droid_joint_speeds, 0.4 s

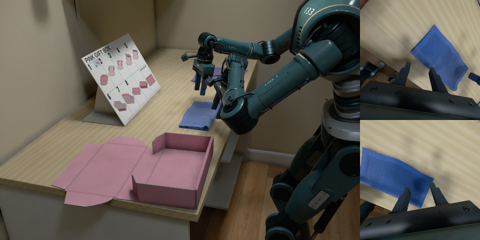R joints 43 26 -41 91 -134 99 1, 513 -165 880, 13 9 -99, 62 -79 1, 50. L joints 48 19 -73 111 34 -96 110, 402 7 870, 33 -7 -94, 49 -84 24, 48. Torso joints 428. Base. Camera 151 1225 1441, 28 -85 -44, -95 -30 -2

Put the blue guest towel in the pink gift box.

[0.27, -0.26, -0.21, -0.51, 0.08, 0.11, 0.55, 0.55, 0.19, -0.23, -0.10, -0.36, 0.25, 0.03, -0.56, 0.54, 0.001, 0.000, 0.000, 0.000]
